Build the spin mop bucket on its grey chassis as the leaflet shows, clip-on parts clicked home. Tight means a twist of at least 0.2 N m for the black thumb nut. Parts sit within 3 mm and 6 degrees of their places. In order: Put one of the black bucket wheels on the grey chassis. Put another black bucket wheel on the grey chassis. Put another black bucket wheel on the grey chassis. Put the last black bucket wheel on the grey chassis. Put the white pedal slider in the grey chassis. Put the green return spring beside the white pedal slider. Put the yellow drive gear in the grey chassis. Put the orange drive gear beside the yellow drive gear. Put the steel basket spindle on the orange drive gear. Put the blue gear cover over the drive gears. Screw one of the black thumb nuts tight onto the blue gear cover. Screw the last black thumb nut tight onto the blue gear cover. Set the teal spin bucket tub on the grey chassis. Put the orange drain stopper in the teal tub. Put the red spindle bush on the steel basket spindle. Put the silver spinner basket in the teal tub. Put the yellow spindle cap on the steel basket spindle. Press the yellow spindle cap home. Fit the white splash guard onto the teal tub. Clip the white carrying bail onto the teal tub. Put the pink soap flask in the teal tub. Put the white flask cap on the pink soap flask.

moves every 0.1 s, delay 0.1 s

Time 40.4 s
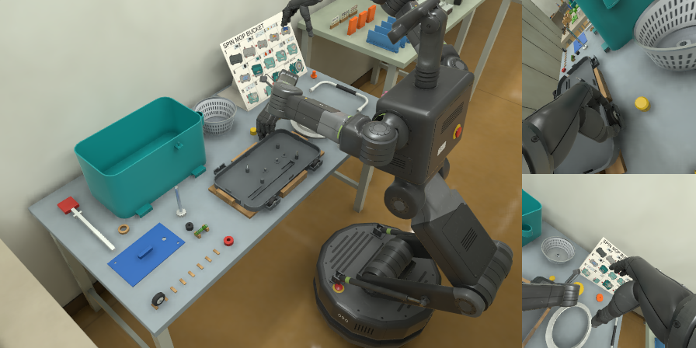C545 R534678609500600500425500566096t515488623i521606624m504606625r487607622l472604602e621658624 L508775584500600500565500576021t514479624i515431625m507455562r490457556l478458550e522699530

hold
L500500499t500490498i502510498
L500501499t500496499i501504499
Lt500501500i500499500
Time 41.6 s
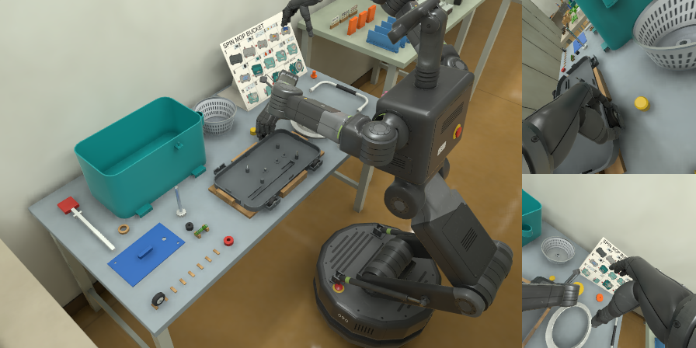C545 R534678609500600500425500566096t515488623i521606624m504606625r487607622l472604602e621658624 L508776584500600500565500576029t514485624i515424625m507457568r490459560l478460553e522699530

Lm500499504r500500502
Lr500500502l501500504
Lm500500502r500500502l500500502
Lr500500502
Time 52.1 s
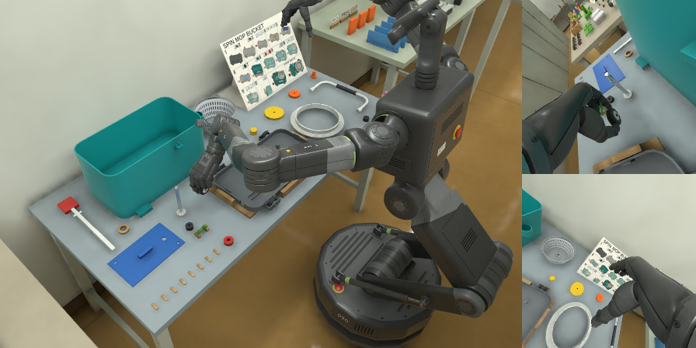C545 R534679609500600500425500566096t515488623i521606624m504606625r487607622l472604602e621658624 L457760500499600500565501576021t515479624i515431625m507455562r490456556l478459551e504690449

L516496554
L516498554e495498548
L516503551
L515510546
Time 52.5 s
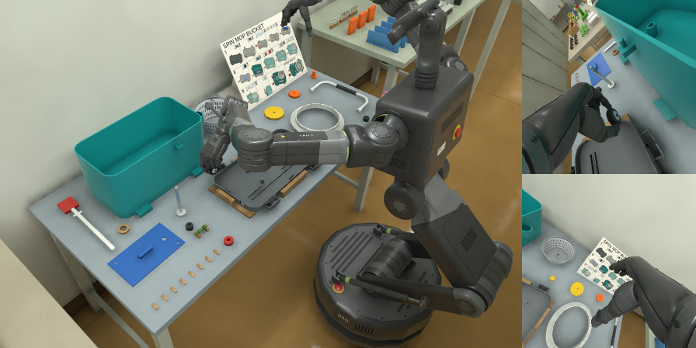C545 R534678609500600500425500566096t515488623i521606624m504606625r487607622l472604602e621658624 L463759522500600500565500576021t515479624i515431625m507455562r490456556l478459551e500690468

L512518534
L506521519
L503517507
L501508501
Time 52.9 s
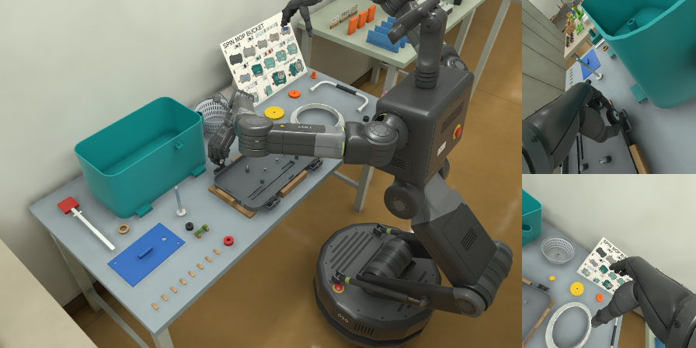C545 R534679609500600500425500566096t515488623i521606624m504606625r487607622l472604602e621658624 L467765537500600500565500576021t515479624i515431625m507455562r490456556l478459551e500694482

hold
hold
hold
hold
hold
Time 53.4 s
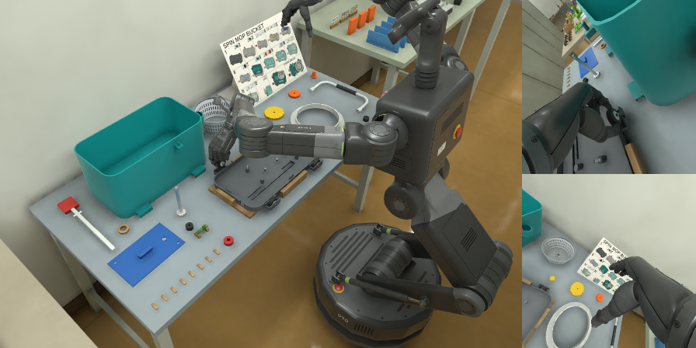C545 R534678609500600500425500566096t515488623i521606624m504606625r487607622l472604602e621658624 L467768537500600500565500576021t515479624i515431625m507455562r490456556l478459551e500695483

hold
L501499499
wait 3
L501505499
L501512499t502489498
L502514500
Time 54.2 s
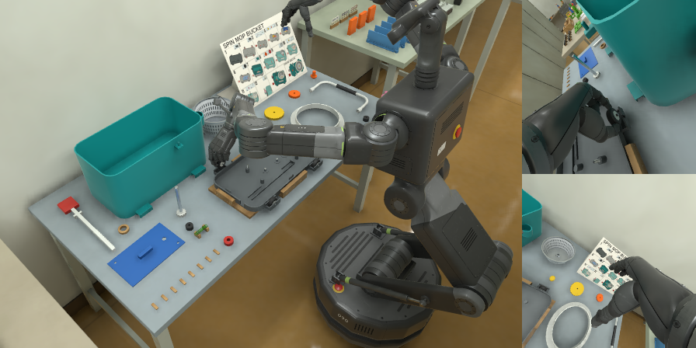C545 R534678609500600500425500566096t515488623i521606624m504606625r487607622l472604602e621658624 L467769537500600500565500576021t515479624i515431625m507455562r490456556l478459551e500696483

L501510500
L501506500e500501505
L501505500
hold
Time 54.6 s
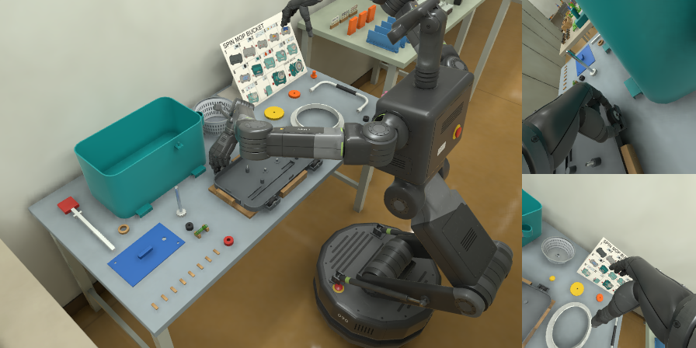C545 R534678609500600500425500566096t515488623i521606624m504606625r487607622l472604602e621658624 L467774536500600500565500576021t516479624i515431625m507455562r490456556l478459551e501698484

hold
hold
hold
hold
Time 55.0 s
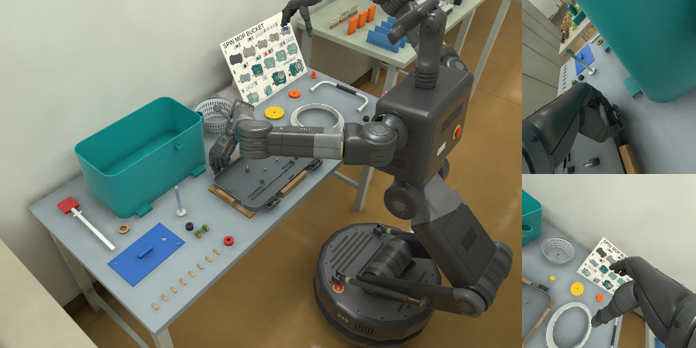C545 R534678609500600500425500566096t515488623i521606624m504606625r487607622l472604602e621658624 L467775537500600500565500576021t516479624i515431625m507455562r490456556l478459551e501698484

hold
hold
L502500500t500493499i500507498
L502501500t500499500i500501500
Lt500501500i500499500
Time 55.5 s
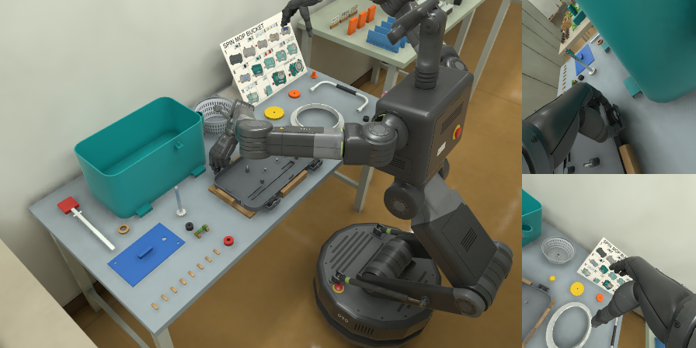C545 R534678609500600500425500566096t515488623i521606624m504606625r487607622l472604602e621658624 L467775537500600500565500576021t516479624i515431625m507455562r490456556l478459551e501698484

Lt500502500i500499500
Lt500502500i500499500
Lt500503500i500498500
Lt500503500i501494500m500501503r500502502l500501502
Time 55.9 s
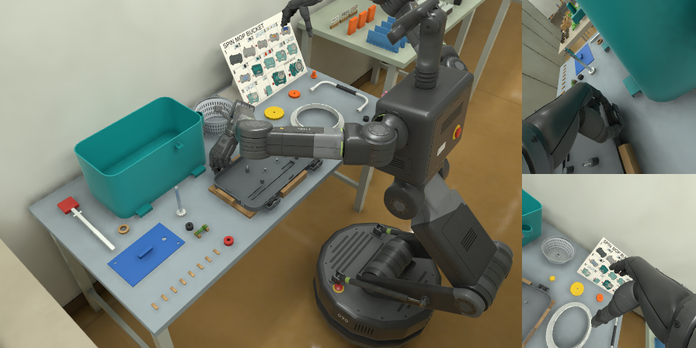C545 R534678609500600500425500566096t515488623i521606624m504606625r487607622l472604602e621658624 L467775537500600500565500576024t516481624i515428626m507455562r490456556l478459551e501698484

Li500495500m500502507r500501504l500501503
Lt499501500m500502508r500502507l501503504
Lm500501507l501501505
L501488500m500500505r500500504
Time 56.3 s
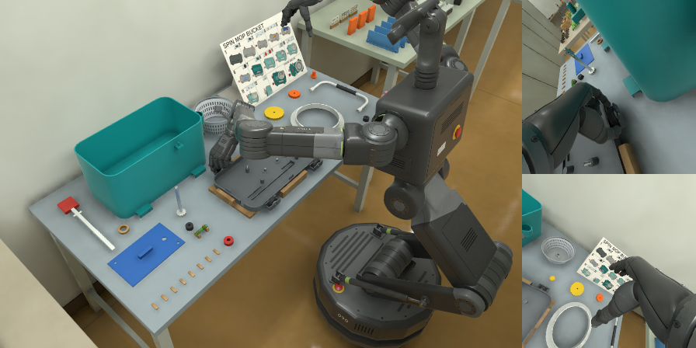C545 R534678609500600500425500566096t515488623i521606624m504606625r487607622l472604602e621658624 L467775537500600500565500576028t516483624i515423626m507457569r490458560l478460554e501698484

L501469500r500500502l500500503
L501463500r500500502
L501477499l500500502
Lr500501501
